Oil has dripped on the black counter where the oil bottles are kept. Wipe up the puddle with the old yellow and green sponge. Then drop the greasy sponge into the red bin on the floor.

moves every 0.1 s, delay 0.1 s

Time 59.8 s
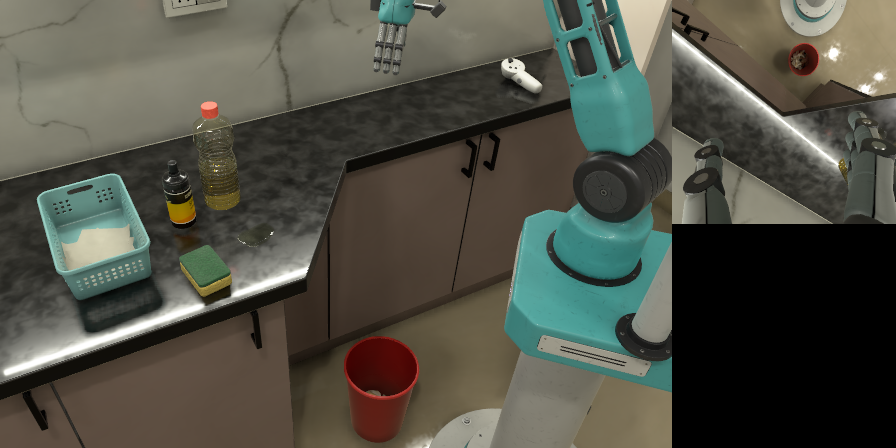C541 R529635542500600499468500405106t500436622i519562623m500562623r481562623

hold
R495502495500501500500t500503500i500496500m500496500r500496500
R487505487500502500500t500507500i500493500m500493500r500493500
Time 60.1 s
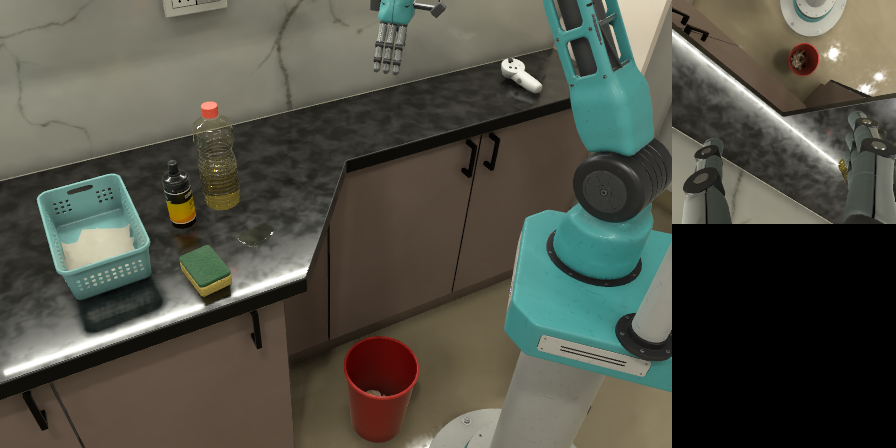C541 R528636542500600500468500405106t500437622i519562623m500562623r481562623

R476509477500503501500t500510500i500490500m500490500r500490500
R468513470500505501500t500510500
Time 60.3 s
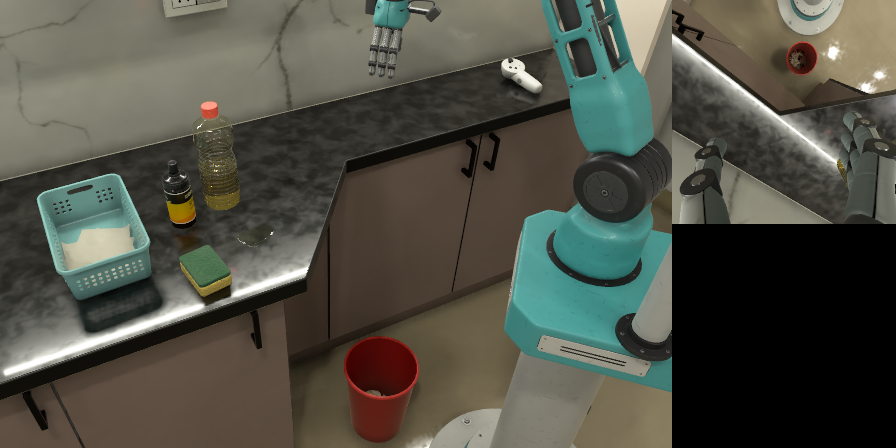C541 R525637539500600500466500406101t500441622i519557624m500557624r481557624

R463515465499506501500t500509502i500496501m500496501r500496501
R462516463499506502500t500497499i500500499m500500499r500500499
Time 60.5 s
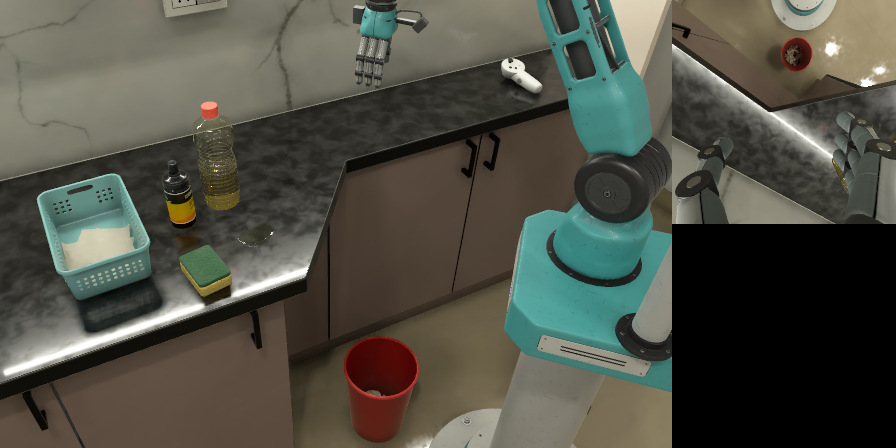C541 R516640530500600499462499408090t500447623i519552624m500552624r481552624

R461515463500507502500t500498499i500498499m500498499r500498499
R461515463500508502500t500500498i500497499m500497499r500497499
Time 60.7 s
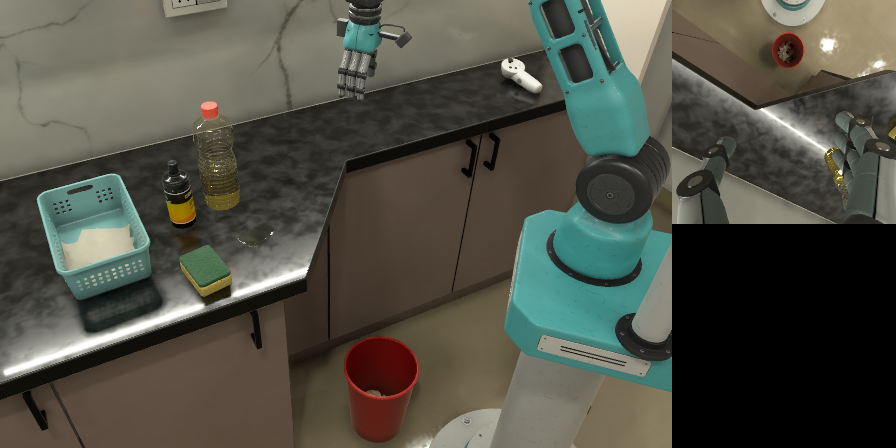C541 R508644522498600499457499410091t500446623i519551623m500551623r481551623

R461516462499508502500t500504499
R461516462499508502500t500510501i500495501m500495501r500495501
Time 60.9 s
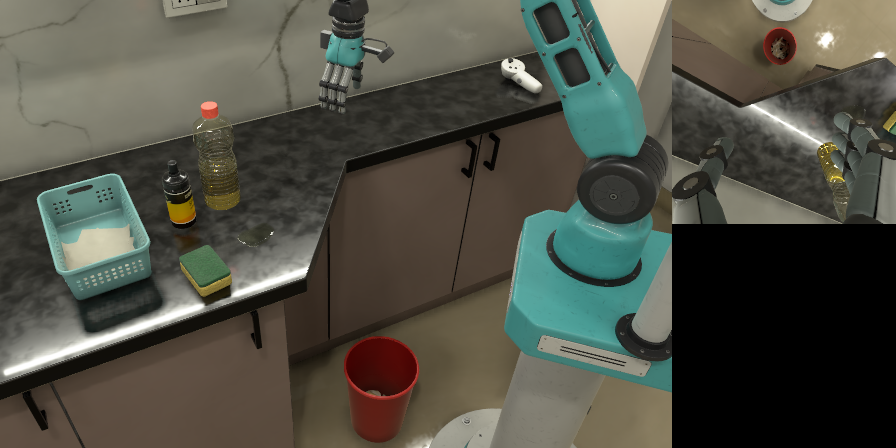C541 R502646517497600499453498412088t500446622i519550623m500550623r481550623

R461515462499508502500t500521501i500489501m500489501r500489501
R461516462499508502500t500501500i500499500m500500501r500500501
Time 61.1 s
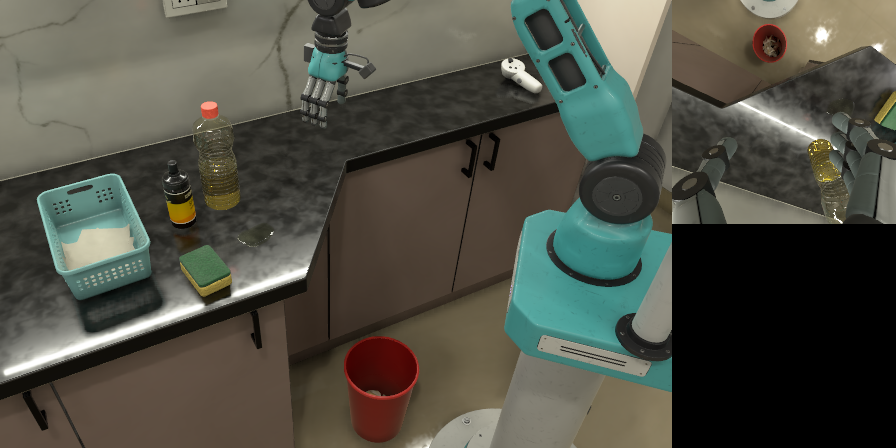C541 R491650507496600499447497415077t500454623i519546624m500546624r481546624

R461516463499508502500t500496499i500503499m500503499r500503499
R461516463500508502500m500506499r500506499
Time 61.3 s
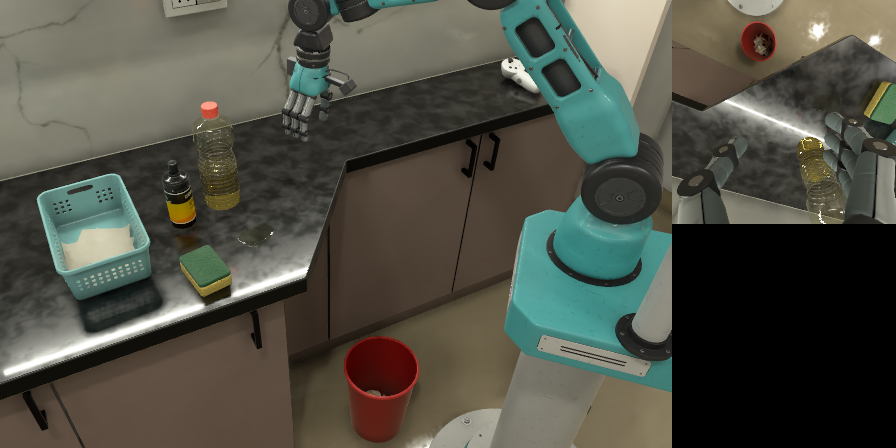C541 R485653501495600499443496418073t500457623i519544624m500545624r481545624

R461515463500508502500i500504500
R461515463499508502500
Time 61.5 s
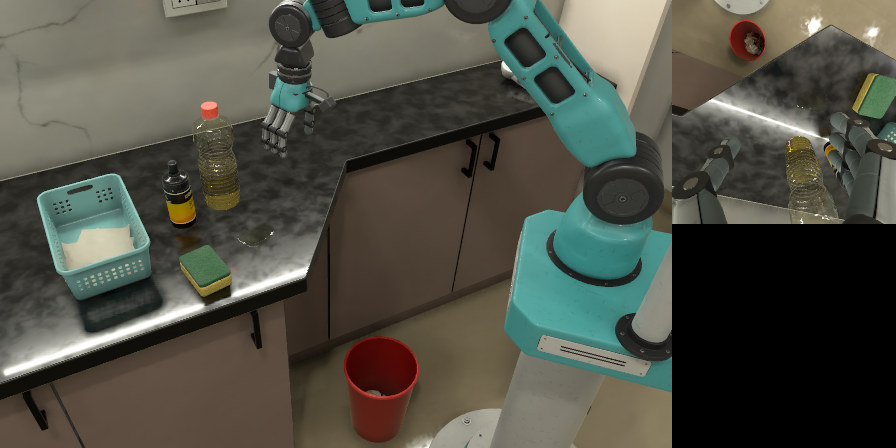C541 R475657491493600500437496422083t500451622i519548623m500548623r481548623

R461516462499508502500
R461516462499508502500
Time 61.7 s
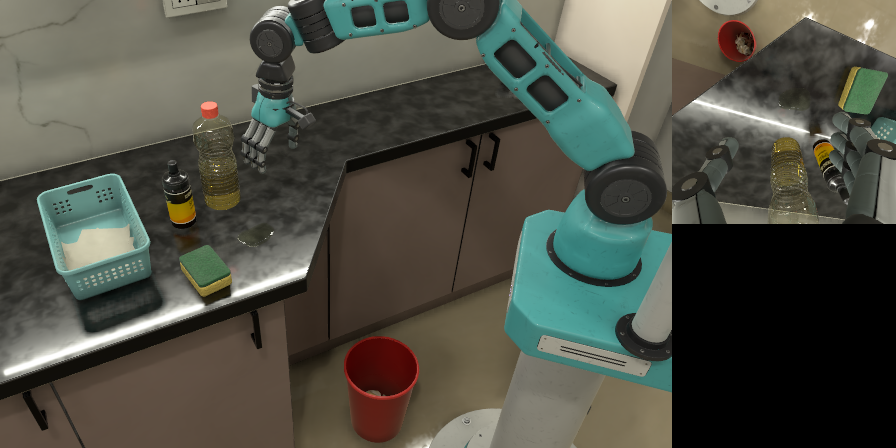C541 R467660483492600499433494426084t500450622i519549623m500549623r481549623

R461517463500508502500
R463520464500508502500
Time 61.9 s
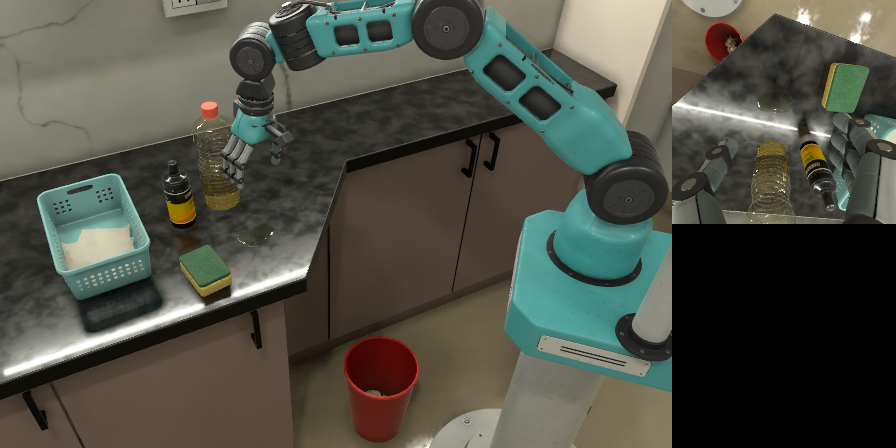C541 R461662478491600499430493429084t500450622i519549623m500549623r481549623

R464524464500507502500
R465528467499507502500
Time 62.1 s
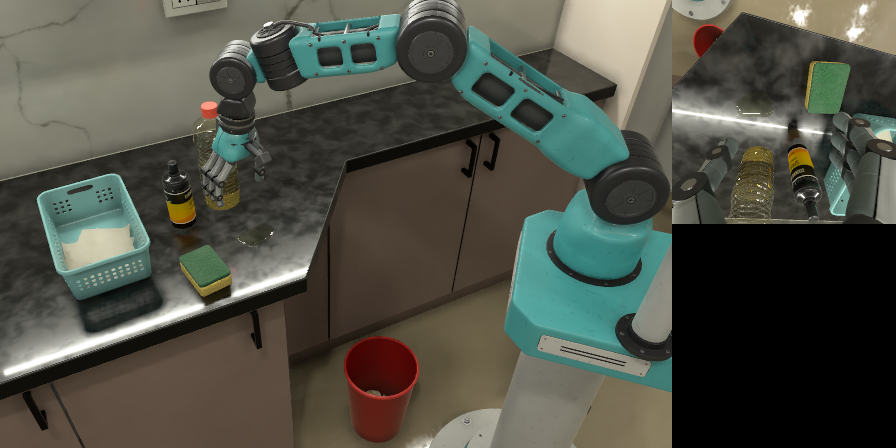C541 R453667470490600500426493433084t500450622i519549623m500549623r481549623

R468533470499506502500
R472537473500506502500
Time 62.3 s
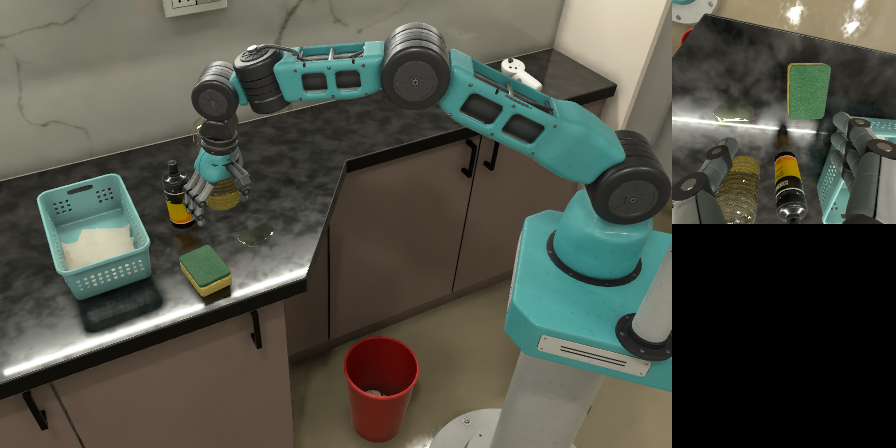C541 R444675462489599500422491438084t500450622i519549623m500549623r481549623

R479534480500504501500
R486528487500502501500
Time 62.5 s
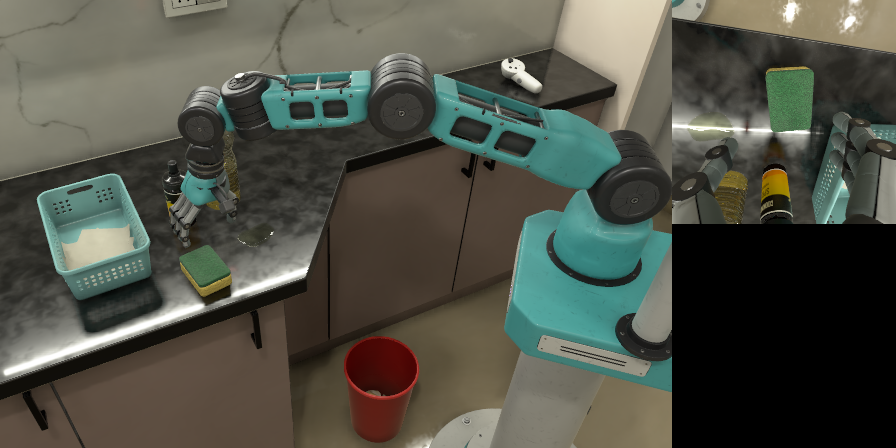C541 R439682457488599501420491441084t500450622i519549623m500549623r481549623

R493517494
R497508497
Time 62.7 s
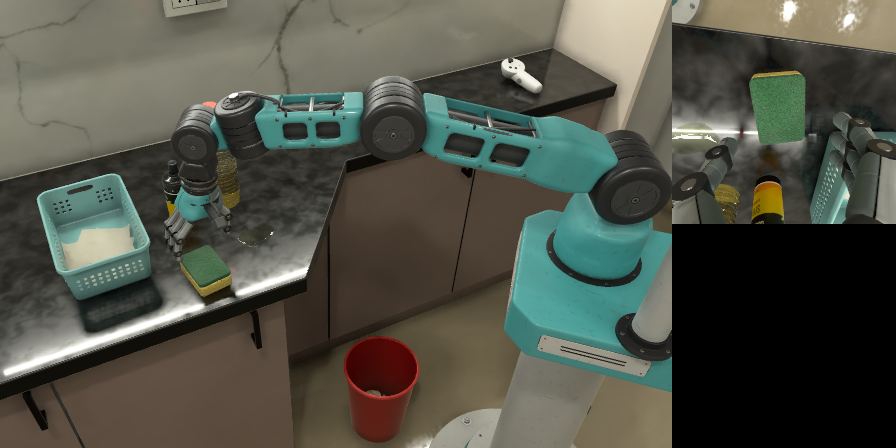C541 R438686455488599501420491441084t500450622i519549623m500549623r481549623

hold
hold
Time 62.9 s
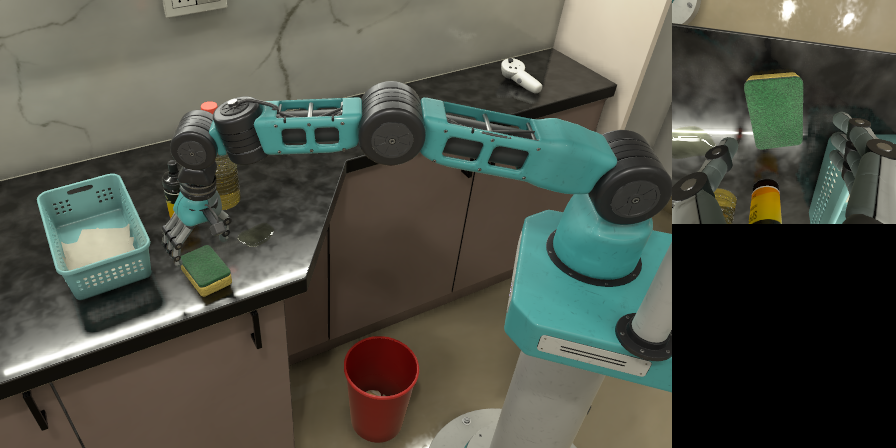C541 R437687455488599501420490441084t500450622i519549623m500549623r481549623

R500501500
R500508501
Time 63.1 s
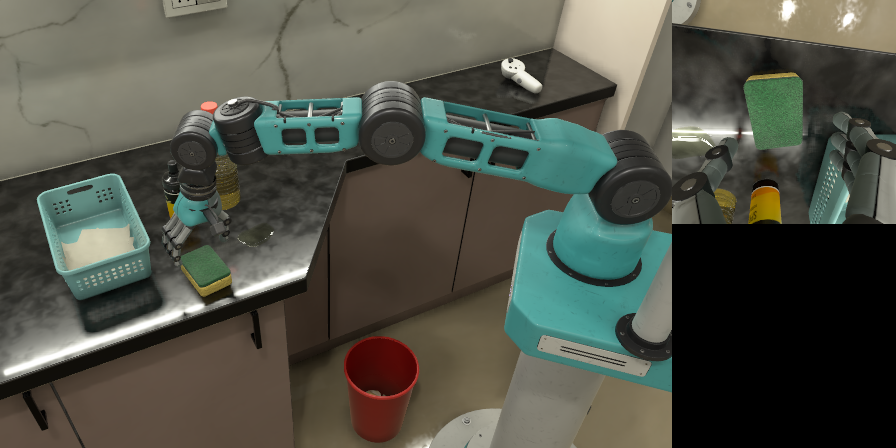C541 R437687455488599501420490441084t500450622i519549623m500549623r481549623

R501517502499500499500
R501524502
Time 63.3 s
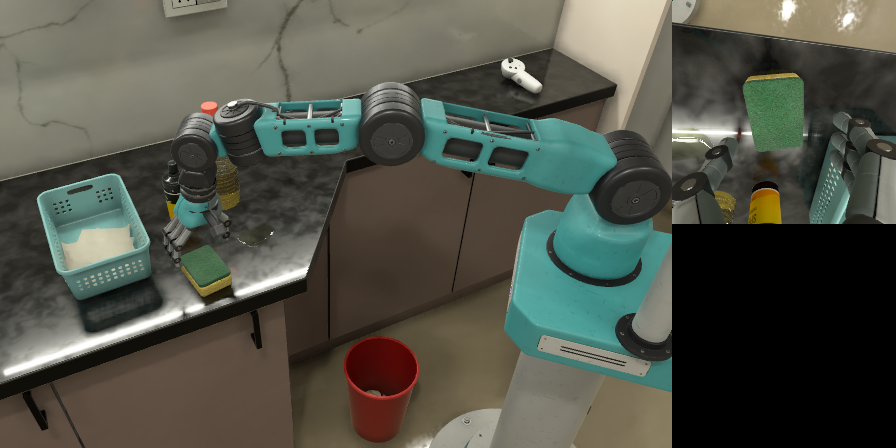C541 R438690455488599500420491441084t500450622i519549623m500549623r481549623

R500526501
R500525500
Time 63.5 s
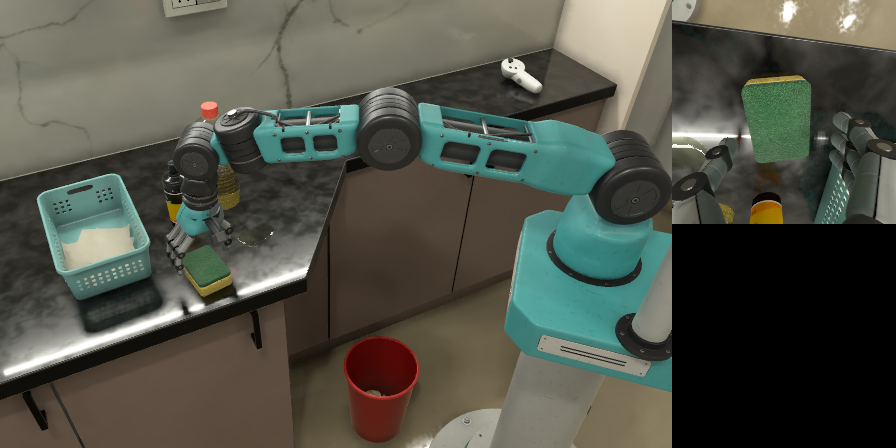C541 R438694456488599500420491441084t500450622i519549623m500549623r481549623

R501521500t500504500i500499500m500498500r500498500
R500513500t500508500i500495500m500494500r500494500
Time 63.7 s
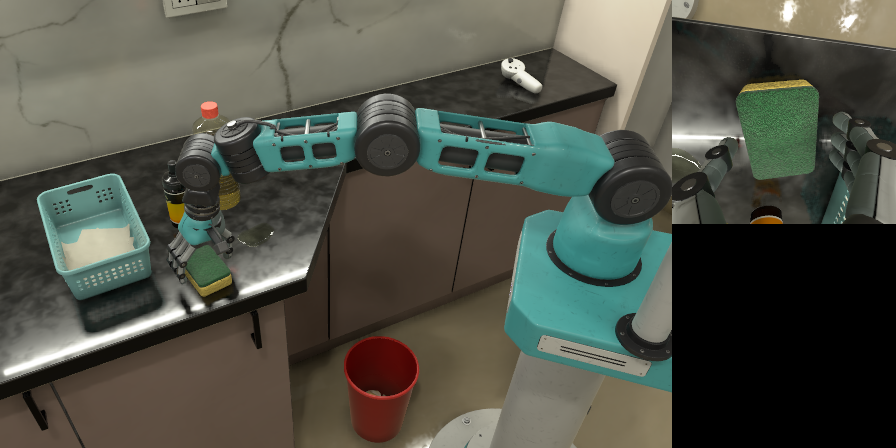C541 R438699456488599500420491441084t500450622i519549623m500549623r481549623

R500508500t500511500i500492500m500491500r500491500
Rt500510500i500489500m500489500r500489500
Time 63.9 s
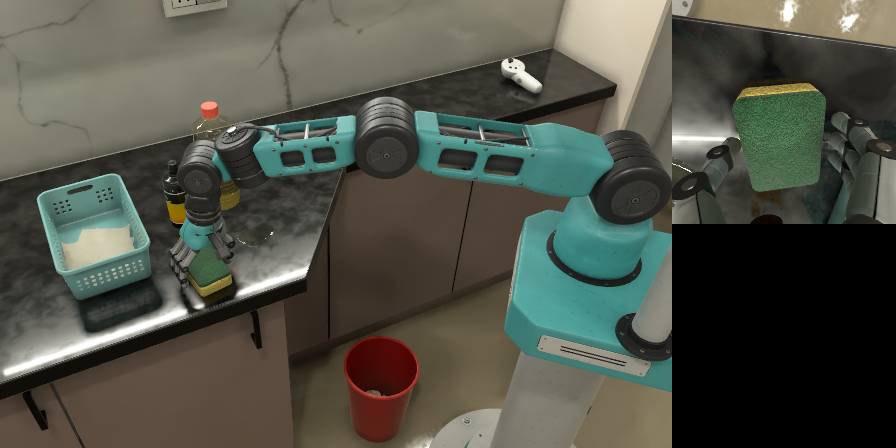C541 R438702456488599500420491441073t500456622i519545623m500544623r481544623

Ri500489500m500488500r500488500
Rt500505500i500488500m500489500r500489500
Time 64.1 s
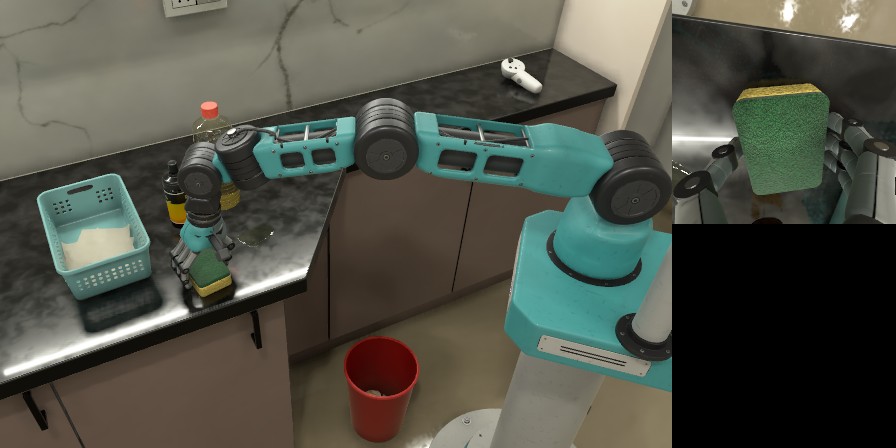C541 R438702456488599500420491441063t500460622i519539623m500538623r481538623

Rt500505500i500495500m500495500r500495500
Rt500507500i500495500m500495500r500495500
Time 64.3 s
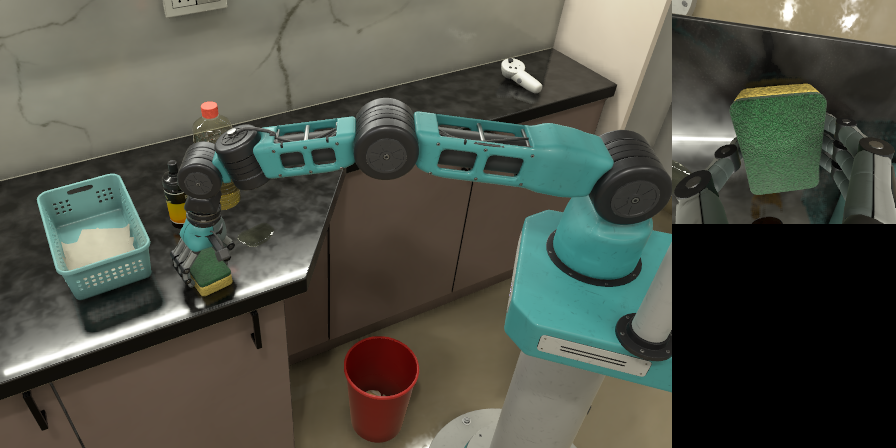C541 R438702456488599500420491441059t500460622i519535623m500534623r481534623

Rt500501500i500499500m500499500r500499500
Rt500502500i500496500m500496500r500496500
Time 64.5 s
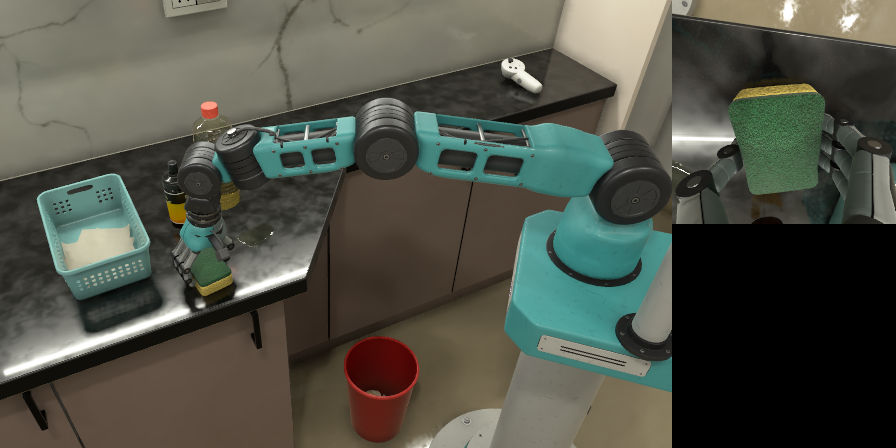C541 R438702456488599500420491441057t500462622i519534623m500534623r481534623

Rt500508499i500493499m500493499r500493499
Rt500512499i500492499m500491499r500491499
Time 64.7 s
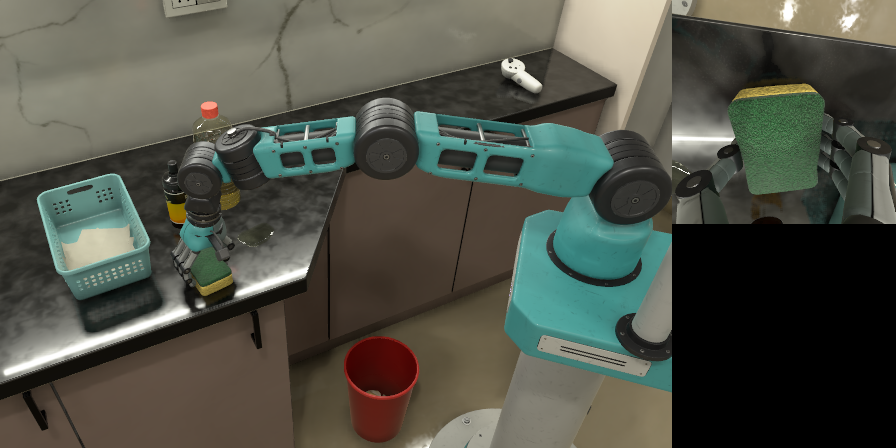C541 R438702456488599500420491441057t500461622i519533623m500533623r481533623

Ri500492499
Rt500512498i500492499m500492499r500492499
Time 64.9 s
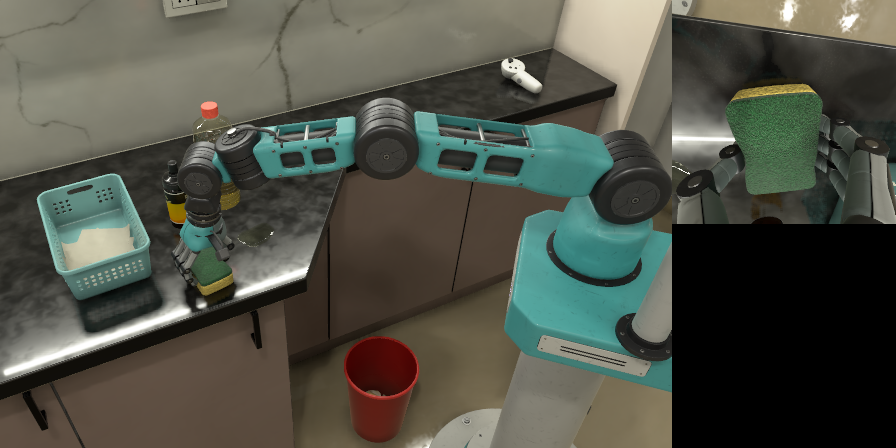C541 R438702456488599500420491441051t500464622i519530623m500530623r481529623

Rt500511498i500492499m500492499r500492499
Rm500492499
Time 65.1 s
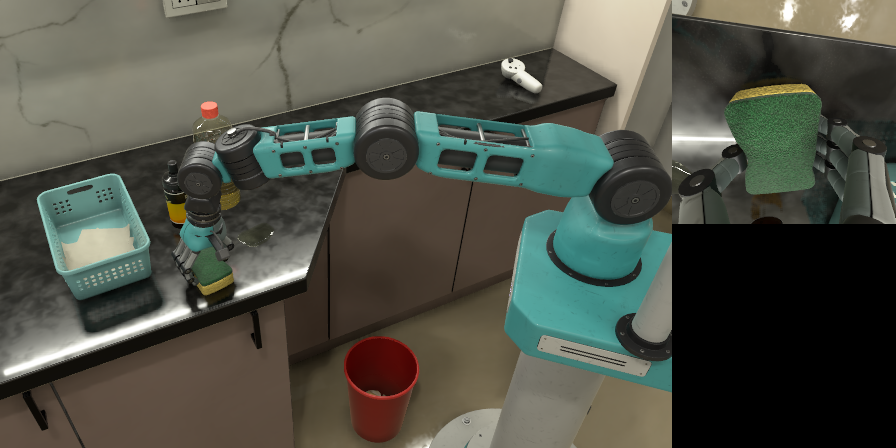C541 R438702456488599500420491441046t500467621i519528623m500528623r481527622

Rt500508500m500493500r500494500
R500498500t500505500i500496500m500495500r500496500
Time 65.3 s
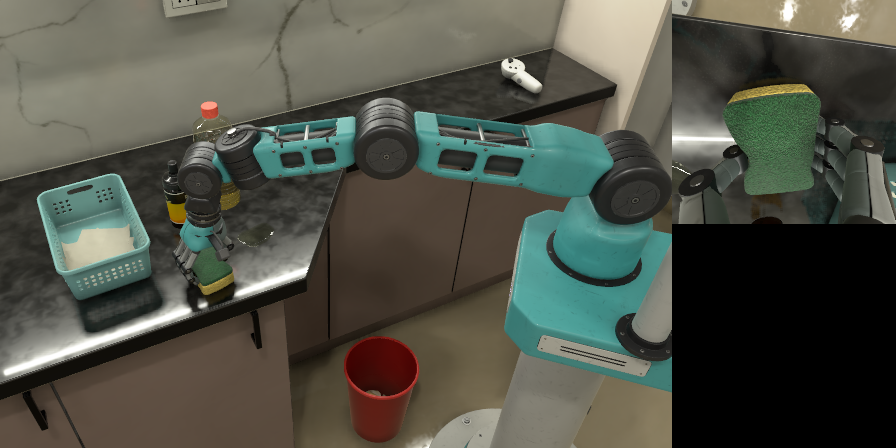C541 R438702456488599500420491441043t500468621i519526623m500526623r481525622

R502490502t500503500i500497500m500497500
R504481506t500503500r500497500
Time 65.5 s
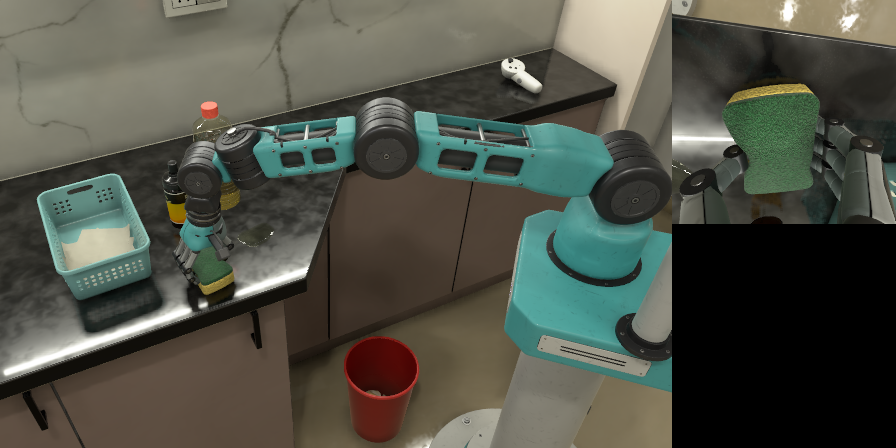C541 R438701456488599500420491441044t500467621i519526623m500525623r481525623

R510480516t500502500i500498500r500498500
R517485524m500498500
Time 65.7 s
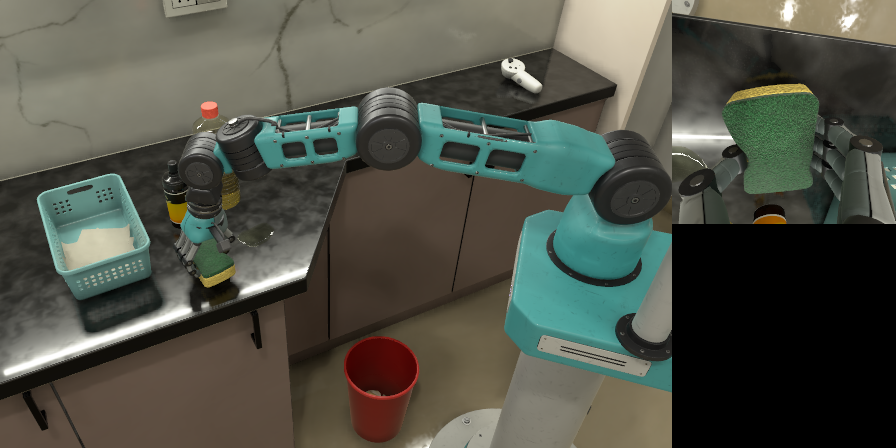C541 R440696459488599500420491441045t500466622i519526623m500526623r481526623

R523492531t500503500
R525497535500500499500t500503500i500498500
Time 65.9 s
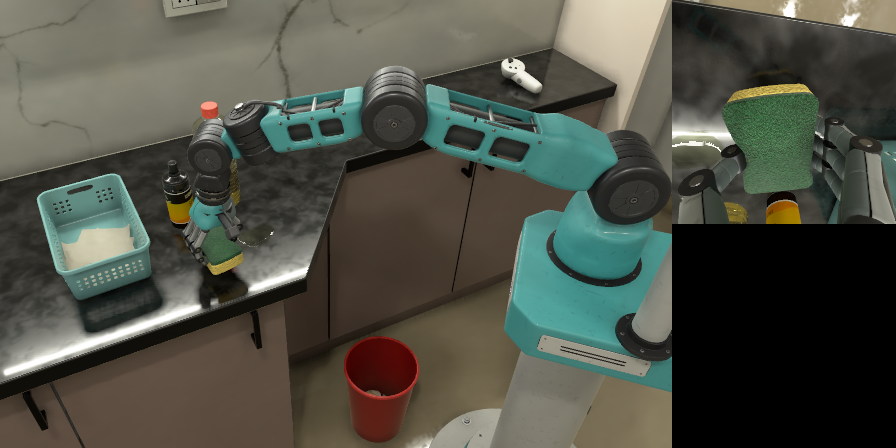C541 R444694465488599500420490441047t500465622i519526623m500526623r481526623

R526500537r500498500
R526501536
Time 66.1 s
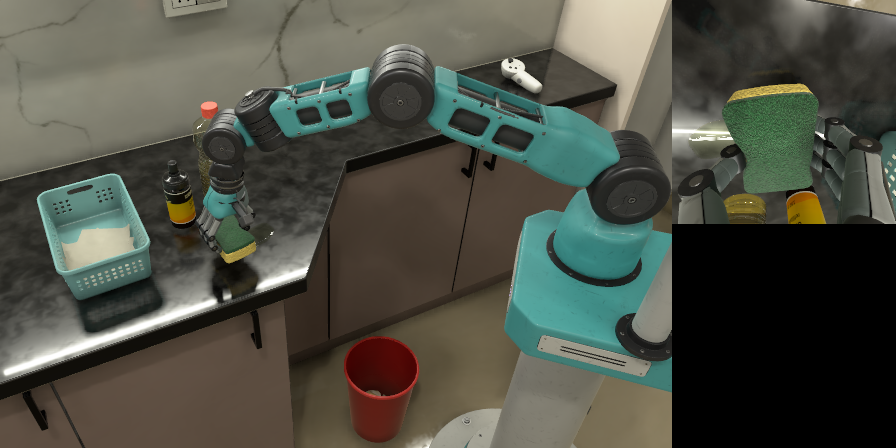C541 R450694473489599500420491441048t500464622i519527623m500526623r481526623

R523508531t500505500r500497500
R518516525t500506499i500496499m500496499
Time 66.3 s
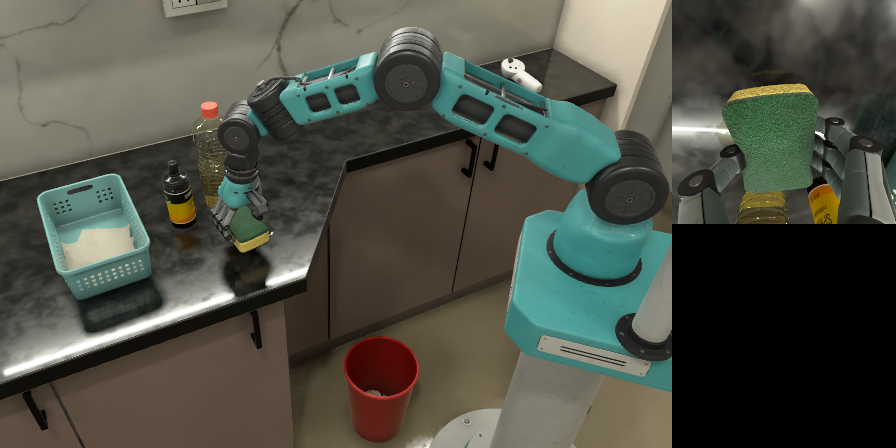C541 R455695479489599500420491441048t500464622i519527624m500526624r481526624

R511521515t500507499r500496499
R505520507
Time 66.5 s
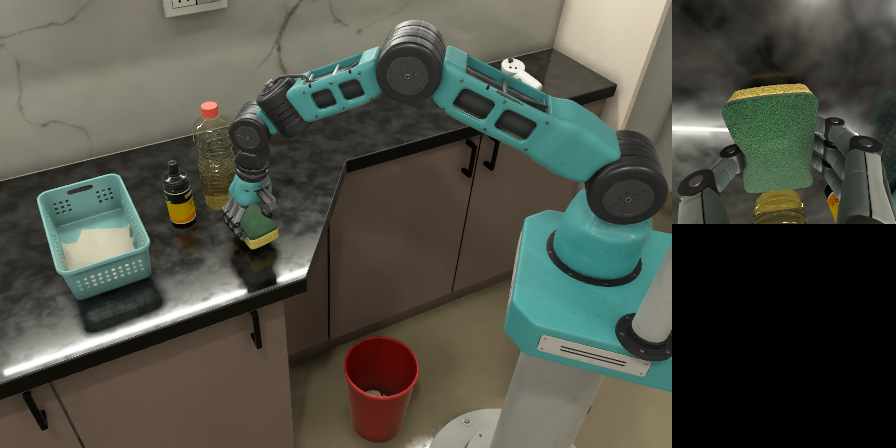C541 R458700483489599500420491441047t500464622i519526623m500526623r481526624

R501513502
R500504501501501500500t500505500i500497500
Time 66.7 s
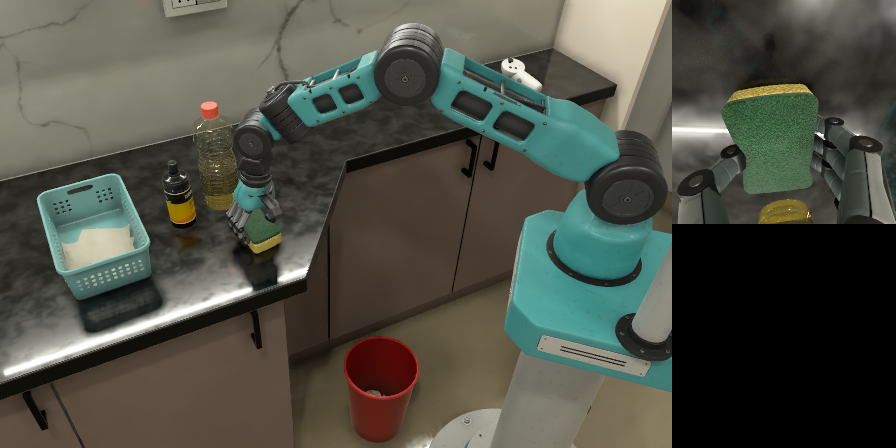C541 R458703484489599500420491441046t500465621i519526623m500526623r481525623

Rt500504500i500498500m500497500r500498500
Rt500503500m500498500
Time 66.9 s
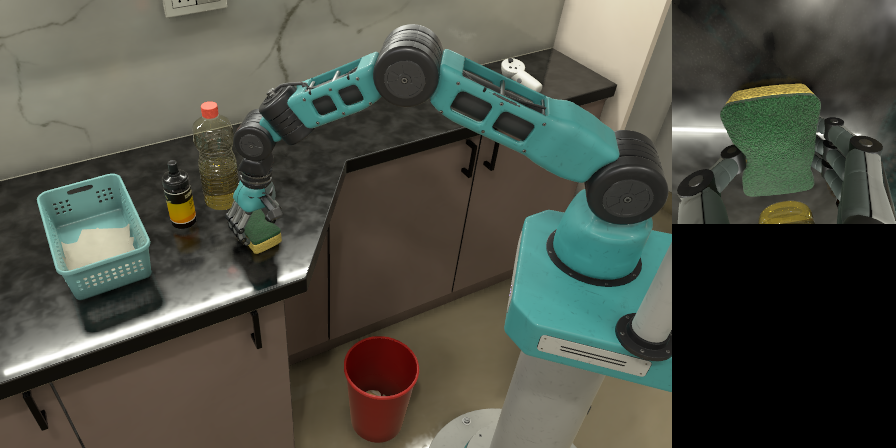C541 R458703484489599500419491441046t500465621i519526623m500526623r481525623

R499501499
R497501496
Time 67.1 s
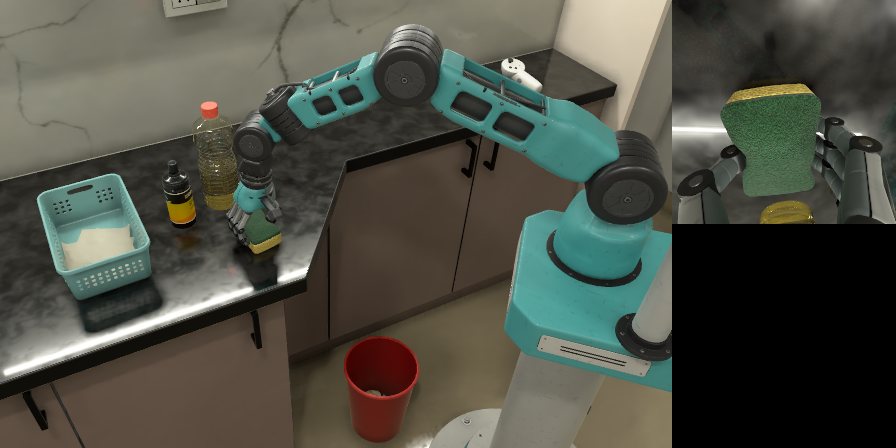C541 R458703484489599501419492441047t500464622i519526623m500526623r481526623

R496501492
R501501493
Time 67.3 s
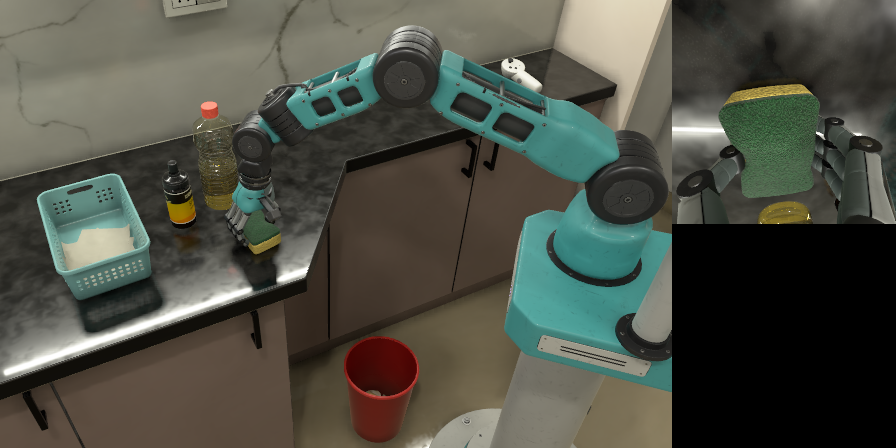C541 R457703482489599501419492442048t500464622i519526623m500526623r481526623

R509501497t500506500m500497500
R515501504i500497500r500497500
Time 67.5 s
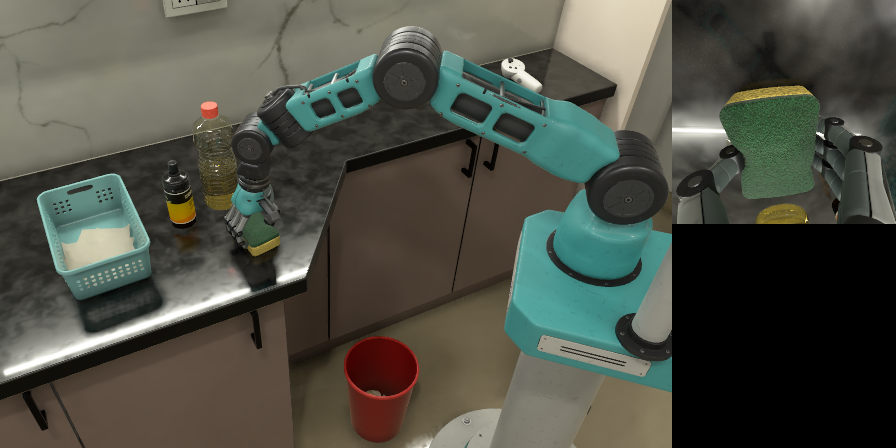C541 R458703482489599501419492442048t500464622i519526623m500526623r481526623

R518502510m500496499
R515503516
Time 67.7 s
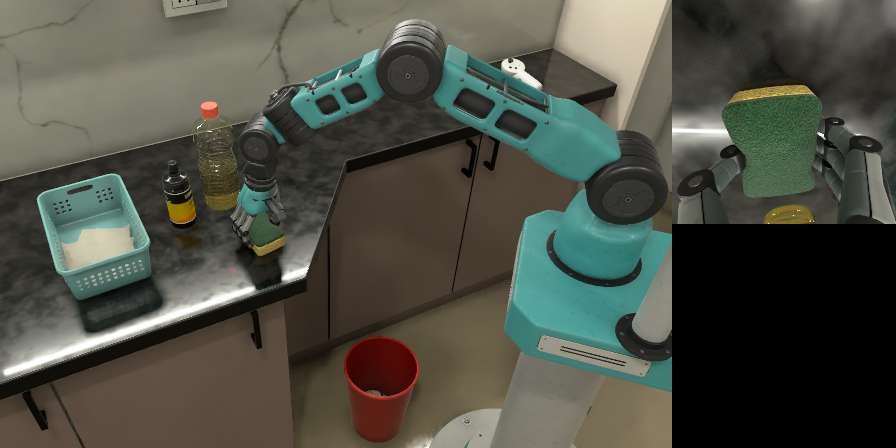C541 R462703483489599501419491441047t500465622i519527624m500527624r481527624

R509502518m500496499
R499502515t500504500
